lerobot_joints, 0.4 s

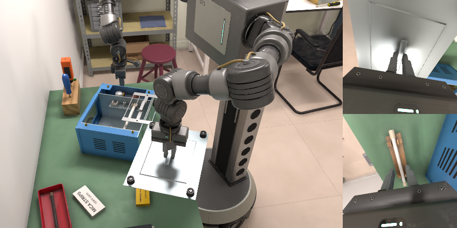R joints 86 47 -125 118 -56 -19 1, 390 -327 72, 0 0 -100, 42 91 0, 30. L joints 107 39 -123 115 -65 3 30, 472 291 215, 0 0 -100, 73 -68 0, 14. Torso joints 836. Base. Camera 838 907 1040, -38 -64 -67, -87 50 2
{"right_j1.pos": 86.4, "right_j2.pos": 46.8, "right_j3.pos": -125.4, "right_j4.pos": 117.8, "right_j5.pos": -56.5, "right_j6.pos": -18.8, "right_j7.pos": 0.6, "right_grip.pos": 27, "left_j1.pos": 107.3, "left_j2.pos": 39.1, "left_j3.pos": -122.6, "left_j4.pos": 115.3, "left_j5.pos": -65.3, "left_j6.pos": 3.1, "left_j7.pos": 30.2, "left_grip.pos": 12, "t1.pos": 835.8, "forward.pos": 0.0, "left.pos": 0.0, "turn_left.pos": 0.0}

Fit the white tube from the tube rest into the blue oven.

{"right_j1.pos": 78.5, "right_j2.pos": 46.5, "right_j3.pos": -122.2, "right_j4.pos": 112.3, "right_j5.pos": -53.7, "right_j6.pos": -21.9, "right_j7.pos": -4.7, "right_grip.pos": 27, "left_j1.pos": 107.6, "left_j2.pos": 39.1, "left_j3.pos": -122.6, "left_j4.pos": 115.4, "left_j5.pos": -65.4, "left_j6.pos": 3.3, "left_j7.pos": 30.3, "left_grip.pos": 0, "t1.pos": 834.9, "forward.pos": -0.1, "left.pos": 0.0, "turn_left.pos": 0.0}
